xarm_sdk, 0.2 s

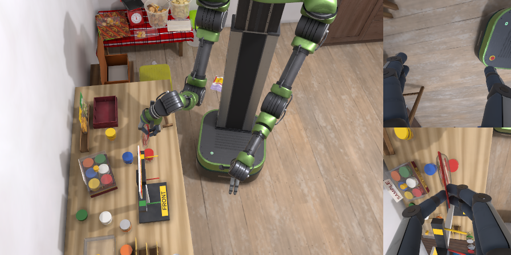R 540 -436 281, 2 -18 -98, -23 96 -18, 0, tips 0 -7 146, 12 7 147, -12 9 147. L 566 -19 -14, 0 0 -100, -100 0 0, 126, tips 0 75 145, 12 -74 147, -12 -74 147. Base. Camera 1348 -169 1561, -56 -5 -83, -13 99 3
right.set_servo_cartesian([540.3, -436.4, 280.8, -169.6, -1.1, -166.5])
right.set_gripper_position(0)
right.move_thumb(0.0, -6.9, 145.6)
right.move_index(11.5, 6.7, 146.9)
right.move_middle(-11.5, 8.6, 146.5)
left.set_servo_cartesian([566.2, -18.8, -13.6, 179.9, 0.1, -90.0])
left.set_gripper_position(850)
left.move_thumb(0.0, 75.2, 145.4)
left.move_index(11.5, -74.1, 146.5)
left.move_middle(-11.5, -74.1, 146.5)
base.move(0.0, 0.0, 0.0)

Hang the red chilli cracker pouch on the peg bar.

right.set_servo_cartesian([570.0, -370.1, 288.8, -168.6, -1.2, -167.0])
right.move_thumb(0.0, 1.3, 142.3)
right.move_index(11.5, -1.1, 143.6)
right.move_middle(-11.5, 2.2, 144.2)
left.set_servo_cartesian([566.4, -18.9, -13.7, 179.8, 0.1, -90.0])
